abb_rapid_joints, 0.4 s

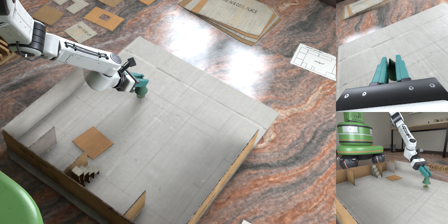R joints 136 -33 -80 53 54 -12 77, 874 -33 106, 80 -25 -55, -30 -95 0, 21. Torso joints 11. Camera -175 -766 1466, 55 32 -77, 58 -81 8
MoveAbsJ [136.4,-32.9,-79.9,53.1,54.3,-11.8,76.9], vmax, fine, tool0;
g_MoveTo 20.6;
Set_torso [10.8];

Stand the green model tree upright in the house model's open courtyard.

MoveAbsJ [125.6,-36.5,-62.1,72.2,37.6,-25.2,88.6], vmax, fine, tool0;
g_MoveTo 16.1;
